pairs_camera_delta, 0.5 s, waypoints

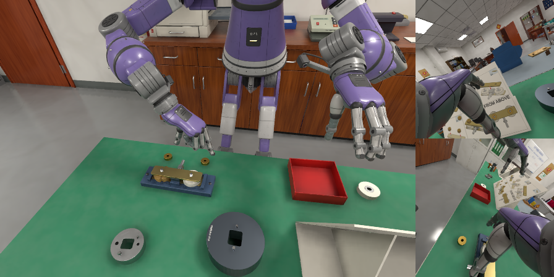R -38 24 643, 4 76 65, 90 25 -36, 70, tips 15 -12 123, 15 104 124, 6 43 78, -10 40 66. L 273 9 444, -4 96 27, 0 -27 96, 96, tips 15 12 123, 21 -106 124, 4 -106 125, -13 -107 122. Base. Camera 534, -5 -76 -65

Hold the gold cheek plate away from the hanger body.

R: position x=-7 y=+8 z=-3 rotation rx=+0.6 ry=+8.5 rz=+7.2 grip=-21 thumb thumb_x=+1 thumb_y=+15 thumb_z=+2 index index_x=+0 index_y=-14 index_z=+1 middle middle_x=+0 middle_y=+1 middle_z=-3 ring ring_x=+0 ring_y=+0 ring_z=+0 | L: position x=+0 y=+0 z=+0 thumb thumb_x=+0 thumb_y=+0 thumb_z=+0
